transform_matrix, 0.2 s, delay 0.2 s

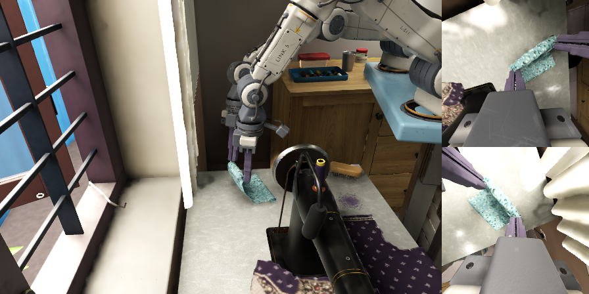R 778 227 851, 6 26 -96, 97 -24 0, 1. L 719 317 851, 5 0 -100, 3 -100 0, 1. Camera 607 1004 1349, 22 -84 -50, -97 -23 -4
right matrix: 0.228 0.972 0.065 0.778 0.936 -0.237 0.261 0.227 0.269 0.001 -0.963 0.851; gripper: 0.001
left matrix: 0.998 0.030 0.049 0.719 0.030 -1.000 0.002 0.317 0.050 -0.001 -0.999 0.851; gripper: 0.001

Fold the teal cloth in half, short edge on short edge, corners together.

right matrix: 0.228 0.971 0.068 0.781 0.935 -0.238 0.263 0.229 0.272 0.003 -0.962 0.847; gripper: 0.000
left matrix: 0.998 0.032 0.051 0.723 0.031 -0.999 0.007 0.320 0.051 -0.005 -0.999 0.847; gripper: 0.000
